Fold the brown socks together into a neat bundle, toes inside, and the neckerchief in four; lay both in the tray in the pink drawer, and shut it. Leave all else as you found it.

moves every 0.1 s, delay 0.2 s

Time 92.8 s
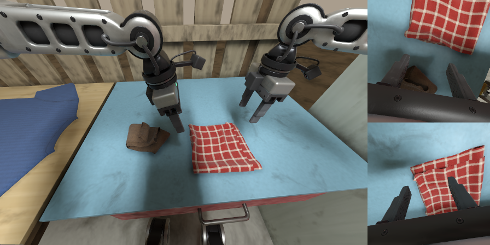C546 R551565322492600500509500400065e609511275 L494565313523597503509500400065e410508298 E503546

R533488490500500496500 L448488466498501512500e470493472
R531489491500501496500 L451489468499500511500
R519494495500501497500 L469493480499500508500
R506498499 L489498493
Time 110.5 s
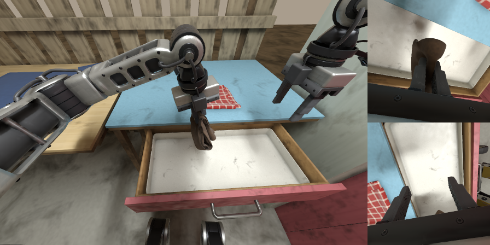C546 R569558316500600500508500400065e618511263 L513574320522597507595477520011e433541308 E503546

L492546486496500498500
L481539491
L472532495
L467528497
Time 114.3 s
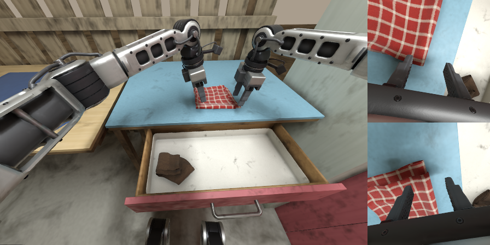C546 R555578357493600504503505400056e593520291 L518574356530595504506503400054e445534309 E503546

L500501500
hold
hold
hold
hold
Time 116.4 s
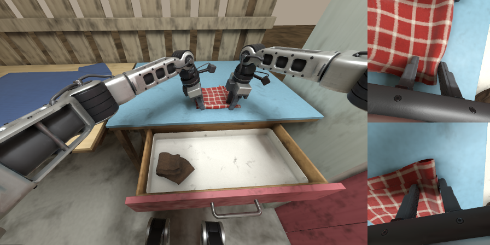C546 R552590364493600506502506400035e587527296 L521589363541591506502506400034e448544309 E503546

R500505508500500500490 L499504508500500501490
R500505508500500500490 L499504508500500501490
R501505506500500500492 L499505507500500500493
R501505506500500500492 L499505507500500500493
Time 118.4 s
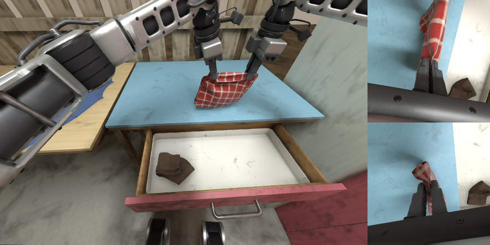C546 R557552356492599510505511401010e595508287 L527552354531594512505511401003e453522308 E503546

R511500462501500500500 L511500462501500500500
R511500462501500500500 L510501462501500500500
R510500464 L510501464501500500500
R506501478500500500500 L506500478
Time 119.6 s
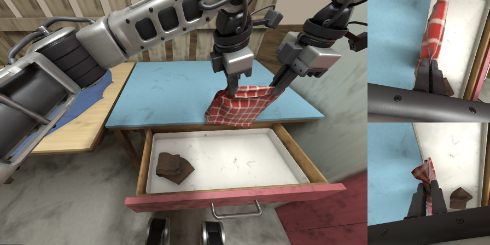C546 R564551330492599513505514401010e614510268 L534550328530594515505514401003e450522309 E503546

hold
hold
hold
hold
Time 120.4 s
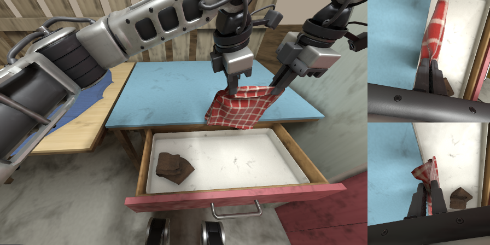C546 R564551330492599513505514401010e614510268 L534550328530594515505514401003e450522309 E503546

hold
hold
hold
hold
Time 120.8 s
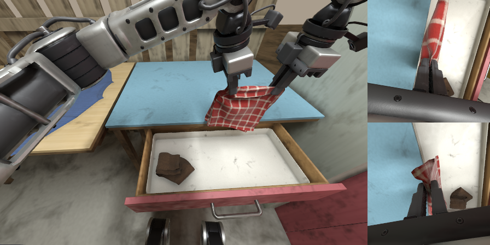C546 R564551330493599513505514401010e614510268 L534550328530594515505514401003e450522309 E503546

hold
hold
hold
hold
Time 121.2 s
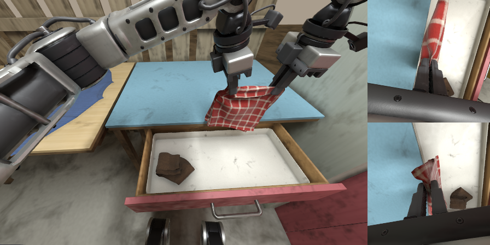C546 R564551330493599513505514401010e614510268 L534550328530594515505514401003e450522309 E503546

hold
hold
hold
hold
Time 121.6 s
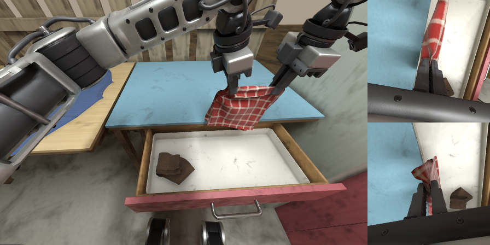C546 R564551330492599513505514401010e614510268 L534550328530594515505514401003e450522309 E503546

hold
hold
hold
R500515502501500500500 L500516502501500500500
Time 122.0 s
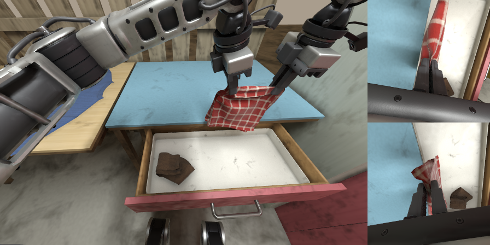C546 R564551330492599513505514401010e614510268 L534550328530594515505514401003e450522309 E503546

R500531504502500500500e504509499 L500532504502500500500
R501539506502500500500e504511499 L500538506503500500500e495523502
R500538506502500500500 L499537506
R500537506 L499537506
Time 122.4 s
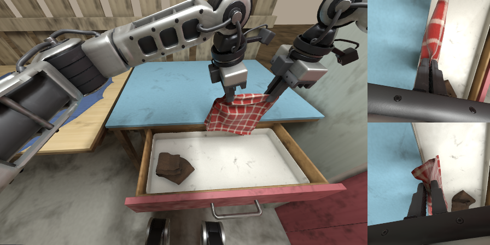C546 R564560331493599515505515401010e615512268 L534559329530594517505516401003e449525309 E503546

R500536506501500500500 L500537506
R500536505 L500536505
R500534502 L499534502
R500525490 L500525490
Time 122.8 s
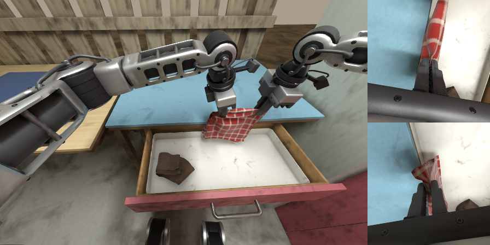C546 R564576333493598517505517402010e615517270 L534575332530594518505517402003e448534309 E503546

R501515476 L501516476
R502511469 L502512469
R502513468e513504479 L502513468
R502518468e511505481 L501517468500500501500
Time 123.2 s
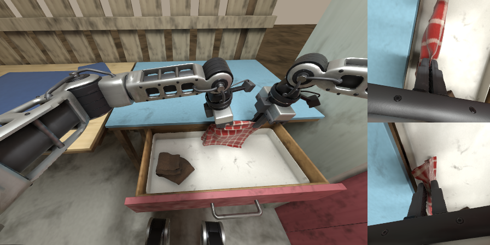C546 R564586327493598517505518402010e617522268 L535585326531594518505517402003e446541309 E503546

R502522468e511508480 L501521468
R502527470e508509484 L502527470
R502529474e507511486 L502530474
R502530477 L501530477
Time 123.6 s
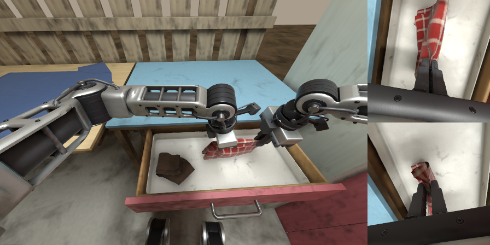C546 R565594313493598517505518402010e622524259 L535594312530594518505517402003e447544308 E503546

R501530479 L501531479
R501527482 L501527481
R501525484 L501525483
R501523484 L500523485
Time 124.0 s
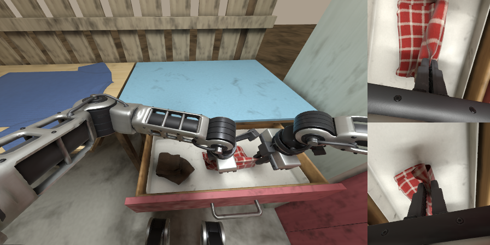C546 R566608303493598517505517402010e625530254 L536607302530594518505517402003e448552306 E503546

R501521486 L500521486
R501513492 L500513492
R500504497500500500510 L500505497500500500511
R500499500500500500504 L500500500
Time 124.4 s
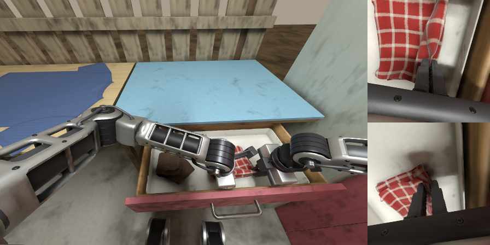C546 R566617297492598517505517402010e625533252 L536617295530594518505517402003e450559304 E503546

R500498500500500500512 L500498500500500500523
R500498500 L500497501
R500498500 L500497501
hold
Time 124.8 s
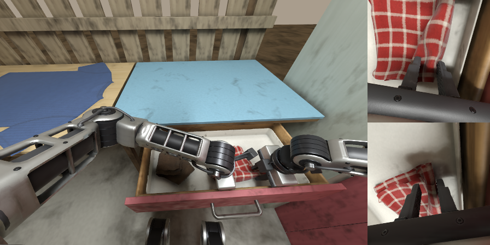C546 R566617297492598517505517402028e625534252 L536617295530594518505517402028e450559303 E503546

hold
hold
R500488498494500500500 L500487497494500500500
R501477498487500499488 L500477497488500499487
R500482508480500499500e489487529 L499483508481500499500e495496502
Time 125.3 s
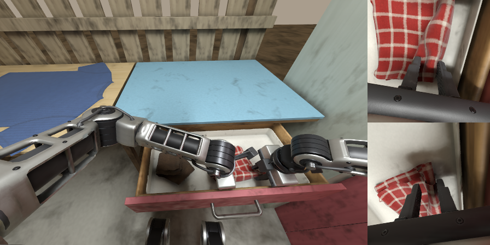C546 R566617297492598517505517402028e625534251 L536616295530594518505517402028e450559304 E503546

R499494520475500499484 L499495521475500499493e491504499
R499502529473500498500 L499502529472500498492
R498504530472500498500 L498505530472500498495
R497503521480500500500 L499503521481500498495
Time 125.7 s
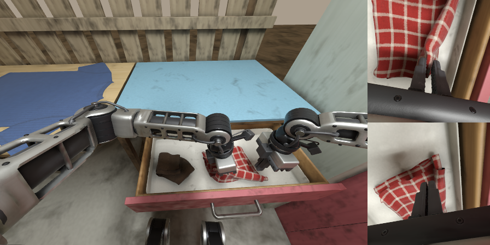C546 R566610300494599489505490401000e621529263 L536609299531595492505490401011e447558304 E503546

R498501509 L500501508492500499495
hold
hold
hold
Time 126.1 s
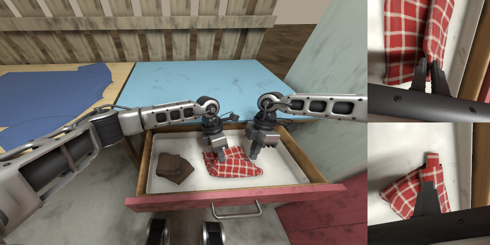C546 R565611309495592462505462408000e610531279 L535611308533588466505462407010e449560303 E503546

R496504510 L500499498501500500500
R493509518 L500498495502500500500
R494515514499500499500 L500498493502500500500
R497519504 L500498492
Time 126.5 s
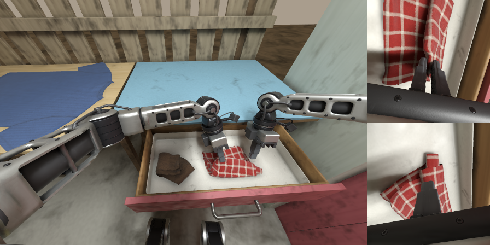C546 R565612311495593462505463407000e609532280 L535611307533588466505463407010e449560303 E503546

R500518496499500500500 L500499490502500500500
R502514489 L501501488
R503508483499500500500 L501504486502500500500
R503503478 L501505484503500500500
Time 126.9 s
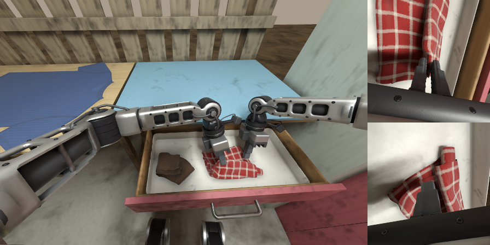C546 R563619313495592461505461408000e604536284 L535610304533589469505466406010e447560303 E503546

R503501477499500500500 L501506483503500500500
R503500478 L501508484502500501500
R503500479499500500500 L501512486502500501500
R503500480499500500500 L501514487
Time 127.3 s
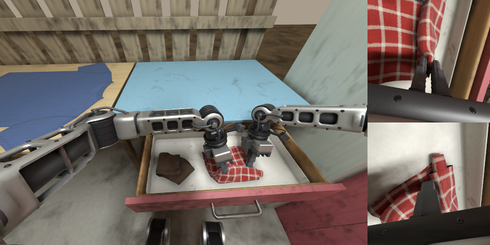C546 R565621305495591460505460409000e609536280 L536612297533590473505470405010e446561303 E503546

R503500481498500500500 L500515488501500500500
R503500483 L500515490501500500510
R502500490 L500509494
hold
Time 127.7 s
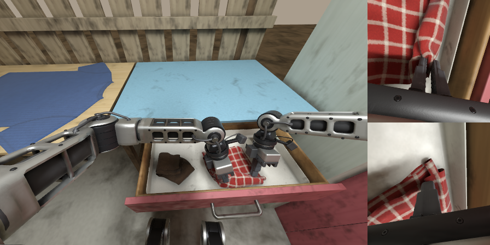C546 R566621296495591458505458409000e613536275 L536618291532591475505472404010e447564301 E503546

R500500500 L500500500500500500490
hold
hold
L500500500500500500510
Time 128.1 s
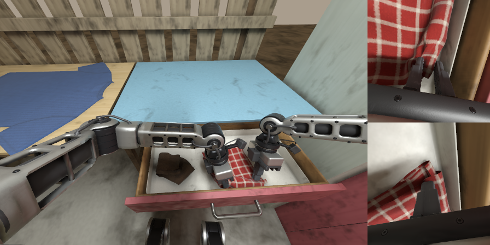C546 R566621293495590458505458409000e614536273 L536620290532591475505472404011e447565301 E503546

L500499500
hold
hold
hold
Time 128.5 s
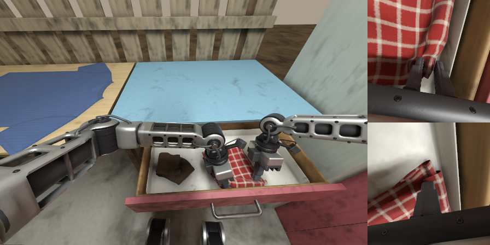C546 R566621293495590458505458409000e614536273 L536620290532591475505472404020e447565301 E503546

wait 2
R501483508 L494483505
R502467516e500483502 L488467509
R502461518 L486460511
R502464516 L487464509
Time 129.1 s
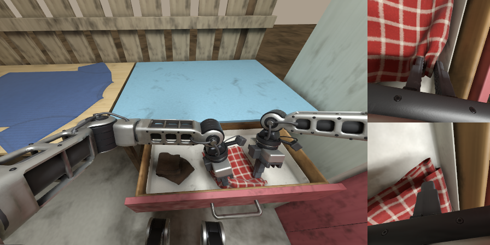C546 R566616296495591458505458409000e614534273 L534614291532592475505472404020e445564301 E503546

R501477510 L492477506
hold
hold
hold
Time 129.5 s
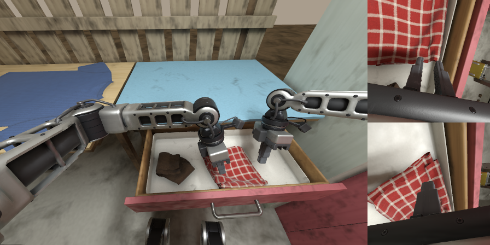C546 R567604301495590458505458409000e614528274 L530602294532591475505472404020e441557305 E503546

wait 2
R513480506508500499523 L505509510509500502493
R525460512516500498540 L509518520517500505488
R530452514519499498537 L511521523520501506500
R529453514519499498531 L510521523520501506494
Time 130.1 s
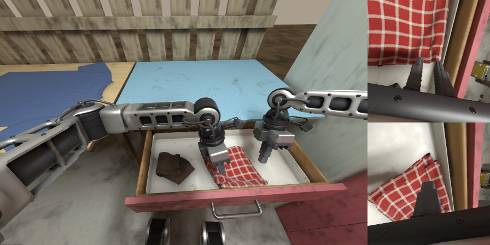C546 R569601302496592462505462408009e616526271 L531603296531593480505477403018e442556305 E503546

R529452513519499498500 L509520521518500505500
R527455512518499498500 L507518518516500504500
R516473508511500499500 L504518511511500503500
R505491503 L501518506506500501500
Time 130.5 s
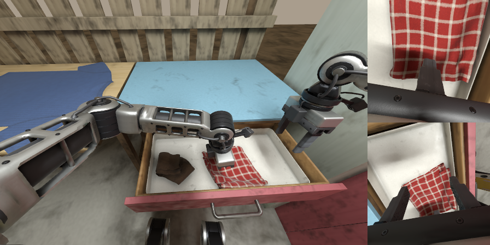C546 R582580308499600490505490401070e624521254 L535613306522597507505506400000e451554305 E503546

L500519504504500500500
L499517504504500500500
L500510507504500500500
L499503512504500500500
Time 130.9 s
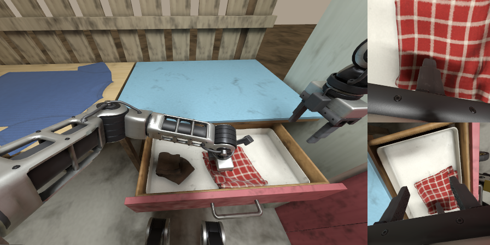C546 R586572310500600500505500400070e626521250 L536621310520596519505519402000e454556304 E503546

R500501500 L499501515504500501500
L499501516504500501500
L499501516504500500500
L498500515504500500500
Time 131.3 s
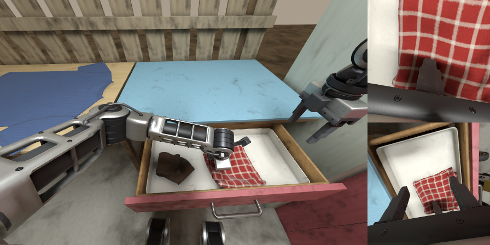C546 R586572310500600500505500400070e626521250 L536623314520595525505524403000e455557304 E503546

L497490508
L497479500
L498473496
L498475497
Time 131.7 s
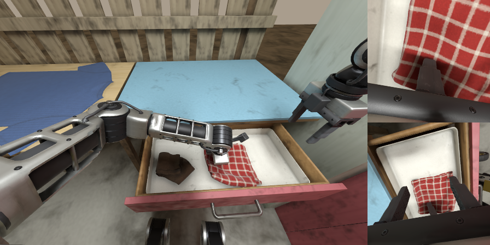C546 R586573310500600500505500400070e625521250 L536621319519594530504529404000e454555304 E503546

L498485498
hold
hold
hold
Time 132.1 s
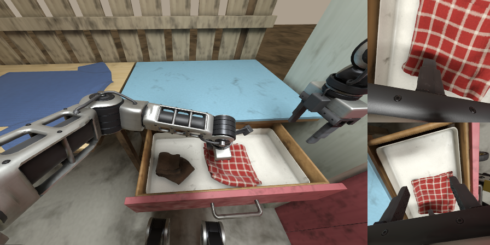C546 R586573310500600500505500400070e625521250 L535612318519594530504529405000e453550306 E503546

L497508487486500499500
L492515474473500498500
R500500500 L490516470469500498500
L492512471471500499500
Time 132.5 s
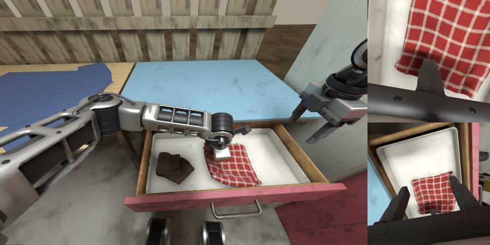C546 R586573310500600500505500400070e625521250 L533614314520597516505516401000e452551306 E503546

L495509474476500499500
L497506476480500499500
L498503478485500499500
L498502479489500499500
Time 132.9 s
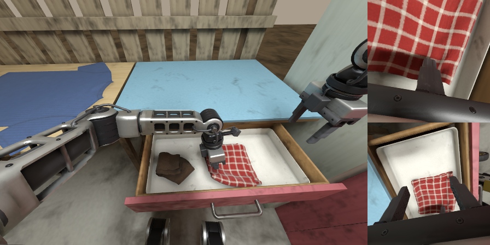C546 R586573310500600500505500400070e625521250 L530619302522595477505476403000e448559304 E503546

L499502480492500500500
L500500482494500500500
L499492487
L498483493500500500500
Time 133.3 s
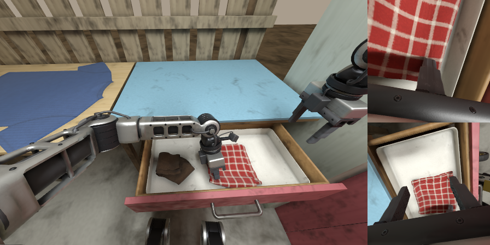C546 R586573310500600500505500400070e625521250 L530620293523590463505461408000e447563302 E503546

L498474498502500500500
L498471501503500500500
L498481502
L499493501501500501500
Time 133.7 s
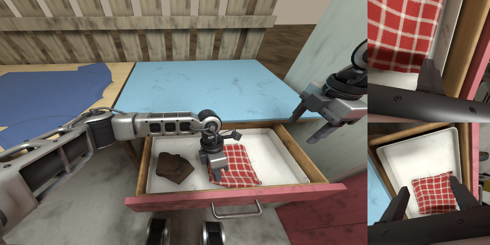C546 R586573310500600500505500400070e625521250 L529611290523590463504461408000e445561303 E503546

hold
L500501500500500500500
L499497500501500500500
L493477497508500500500
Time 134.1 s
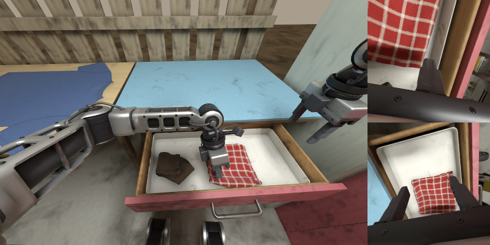C546 R586573310500600500505500400070e625521250 L529608291522591464505463407000e445558304 E503546

L487458492515500501500
L480458483517501505500
L475469475516501509500
L470482465514501512500
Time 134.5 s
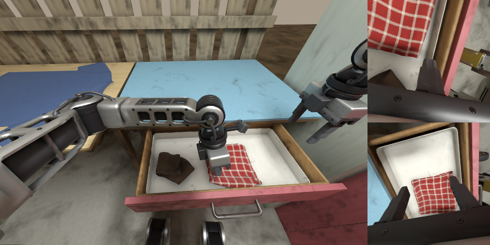C546 R586573310500600500505500400070e626521250 L525596288521595478505477403000e442552306 E503546

L468493457511501514500
L476505456507501511500
L488516460504501507500
L496530475
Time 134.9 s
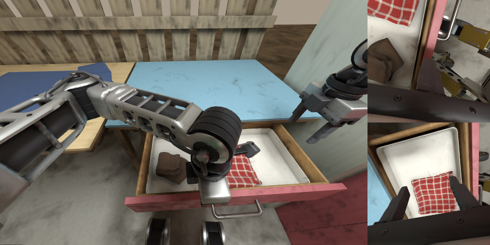C546 R586573310500600500505500400070e625521250 L512589273504600498506498400000e446541309 E503546

L500540490
L500545498
L500543500
L500527500
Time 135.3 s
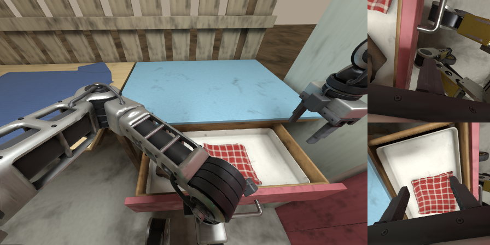C546 R586573310500600500505500400070e626521250 L510604264500600500505500400000e453546307 E503546

L500509500
hold
hold
L499499513503500500500
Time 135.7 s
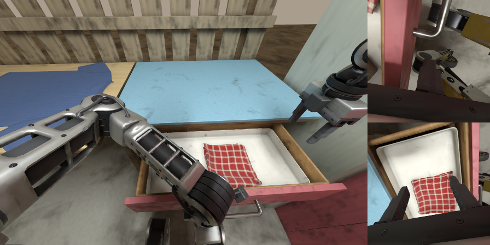C546 R586573310500600500505500400070e625521250 L510613264500600500505500400000e452552306 E503546

L499500528507500501500
L498500537511500501500
L498500543514500501500
L497500553516499501500
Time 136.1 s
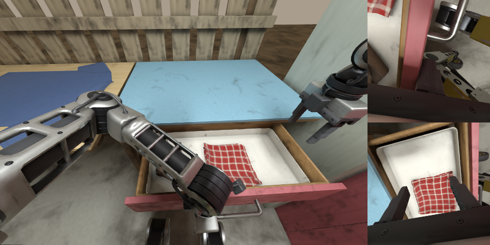C546 R586573310500600500505500400070e626521250 L510613270500600506505506400000e451550307 E503546

L497500557518499501500
L497500558520500501500
L497499558520500501500
L497499558520500501500
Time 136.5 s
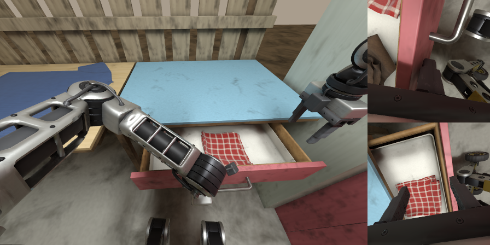C546 R586572310500600500505500400070e625521250 L509614290498596528505528404000e448545308 E503546

L497498559521500501500
L498497558521500501500
L498496556519500501500
L498495548514500500500
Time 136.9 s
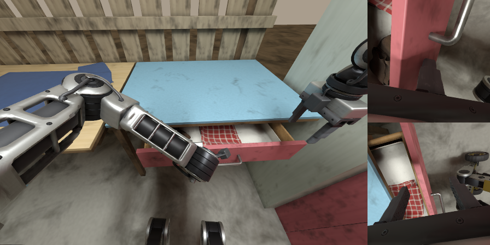C546 R586572310500600500505500400070e625521250 L507614312497585553504553415000e447541309 E503546

L499495540510500500500
L499494534
L499494532
L499494531
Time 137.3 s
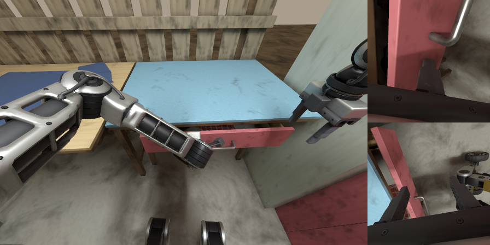C546 R586572310500600500505500400070e626521250 L507614328496576565504565424000e447540309 E503546

L500494530
L500494521
L501494512
hold
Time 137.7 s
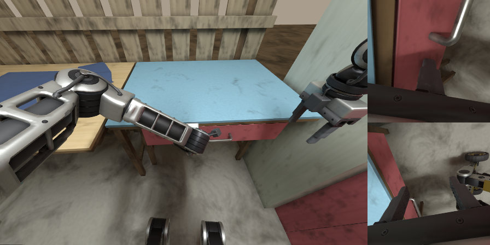C546 R586572310500600500505500400070e626521250 L506614338496576564504565424000e445539309 E503546

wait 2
L501477495
L499460479502500500515e495474502
L489461465496501500500
L478466464492500500533
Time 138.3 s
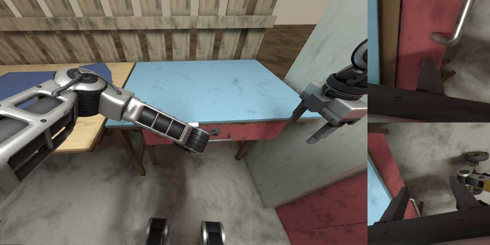C546 R586573310500600500505500400070e625521249 L506611337496575566504566425000e444537309 E503546

L470469465488500499500
L466470465485500499519
L464471464484500500500
L463471464484500500518
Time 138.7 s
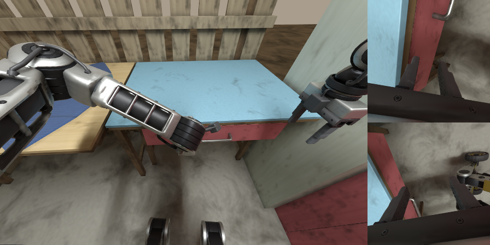C546 R586573310500600500505500400070e625521250 L498595322497582557504557418033e434526309 E503546

L463471465484500500500
L466473467485500499500
L479483478490500500500
L492494492
